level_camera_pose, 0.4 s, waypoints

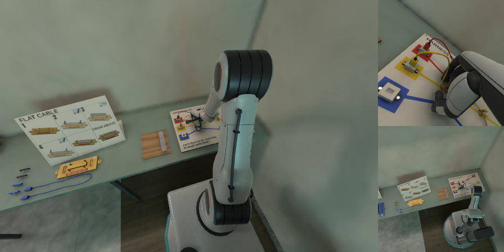R 45 769 614, 0 100 0, -29 0 96, 16, tips 24 40 155, 24 94 156, 8 62 105, -14 57 94, -31 56 84. Base. Camera 1580, 0 78 62, 100 0 0
R511692403500600500471500596016t500500500i500500500m500500500r500500500l500500500 B500500500

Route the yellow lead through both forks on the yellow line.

R511691403i500499501l501499501
